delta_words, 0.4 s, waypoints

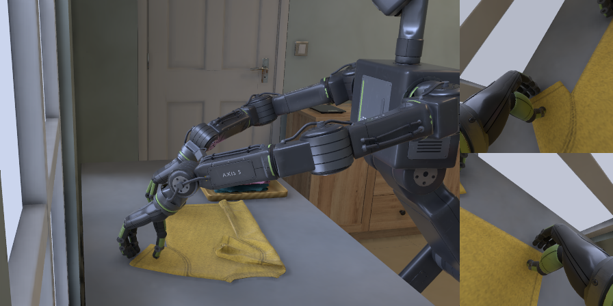R -157 529 1318, 0 100 -2, -99 0 -17, 36, tips 15 21 125, 21 72 125, 4 73 125, -13 73 122, -28 75 109. L -170 530 1042, 0 100 1, 95 0 -31, 36, tips 15 -21 124, 21 -72 125, 4 -73 125, -13 -72 122, -28 -75 109. Base. Camera 1331, 1 27 96, 100 -4 0

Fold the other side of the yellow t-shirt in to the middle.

R left 3 down 6 tipaway 0 open 1t500500499i500501500m500500500r500500500l500500500 L left 1 down 5 away 2 tipaway 0 open 1t500500500i500500500m500500500r500500500l500499500
